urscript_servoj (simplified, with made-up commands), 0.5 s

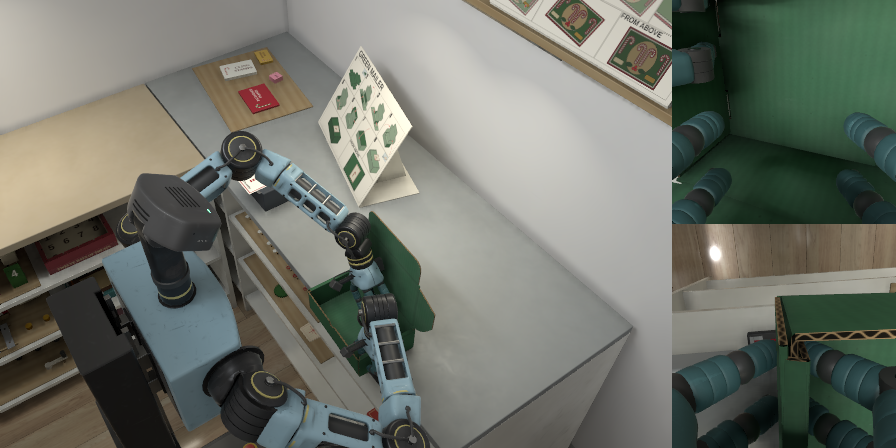R joints 55 42 -71 111 -115 90 158, 415 -122 31, 1 6 -100, 6 100 6, 3, tips 18 -9 127, 19 11 127, -19 11 127, -19 -8 128. L joints 102 18 -121 89 -64 43 143, 486 -28 78, 2 -39 -92, 7 92 -39, 65, tips 19 40 131, 19 -41 131, -19 -39 131, -19 40 131. Torso joints 679. Base. Camera -97 -772 1394, 37 57 -73, 83 -56 -2
right: servoj([0.9518, 0.7259, -1.2426, 1.9418, -2.0134, 1.5781, 2.7559])
right: rq_move(248)
right: set_thumb([0.018, -0.009, 0.127])
right: set_index([0.019, 0.011, 0.127])
right: set_middle([-0.019, 0.011, 0.127])
right: set_ring([-0.019, -0.008, 0.128])
left: servoj([1.7880, 0.3059, -2.1137, 1.5483, -1.1148, 0.7465, 2.5024])
left: rq_move(108)
left: set_thumb([0.019, 0.040, 0.131])
left: set_index([0.019, -0.041, 0.131])
left: set_middle([-0.019, -0.039, 0.131])
left: set_ring([-0.019, 0.040, 0.131])
set_torso([0.679])
set_base([0.000, 0.000, 0.0000])

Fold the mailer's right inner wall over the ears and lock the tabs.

right: servoj([0.9491, 0.7229, -1.2454, 1.9357, -2.0156, 1.5739, 2.7530])
right: rq_move(255)
right: set_thumb([0.018, 0.008, 0.118])
right: set_index([0.019, -0.012, 0.114])
right: set_middle([-0.019, -0.012, 0.114])
right: set_ring([-0.019, 0.022, 0.108])
left: servoj([1.5900, 0.3308, -1.9491, 1.4673, -1.0039, 0.6247, 2.2972])
set_base([0.000, 0.000, 0.0003])
